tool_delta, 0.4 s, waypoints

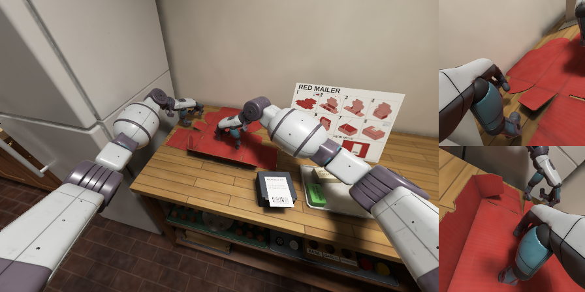R 38 571 616, 0 100 1, -82 -1 57, 61, tips 20 0 153, 20 109 154, 9 54 92. L -137 558 794, 25 95 21, -71 32 -63, 35, tips 23 -20 140, 23 -97 141, 8 -54 93. Base. Head -2 44. Camera 593, 0 70 72, 100 0 0

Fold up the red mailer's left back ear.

R500499521501501500485t501505500i501501501m500500499 L529481521500500503499t500500500i500500500m500500500 B500500500
